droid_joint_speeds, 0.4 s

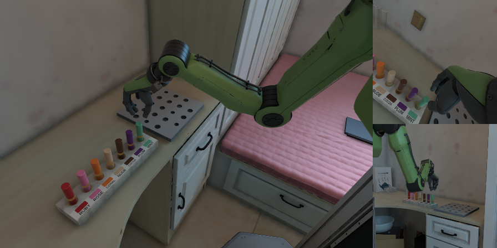R joints 14 12 105 -84 20, 546 -253 150, 0 0 -100, 94 -33 0, 23, tips 15 26 124, 24 64 125, 7 65 125, -10 42 57. Torso joints 767. Camera 370 276 601, 5 -74 -67, -99 -12 6

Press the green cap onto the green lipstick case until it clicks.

[-0.14, 0.00, 0.45, -0.32, 0.03, 0.54, 0.000, -0.021, 0.000, 0.000, 0.022, 0.000, 0.000, 0.022, 0.000, 0.000, -0.002, 0.013, 0.000]
